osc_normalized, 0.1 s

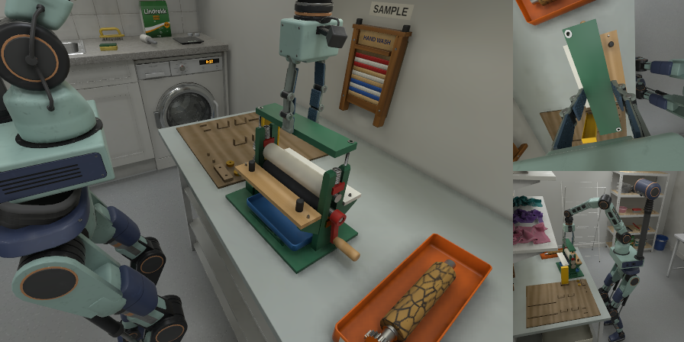R 469 -208 284, 0 0 -100, -100 -10 0, 57. Base. Camera 121 -639 519, 41 72 -56, 88 -48 1

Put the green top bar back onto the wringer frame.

[-0.003, -0.002, -0.009, 0.006, -0.003, -0.007, 0.31, 0.000, 0.000, 0.000]
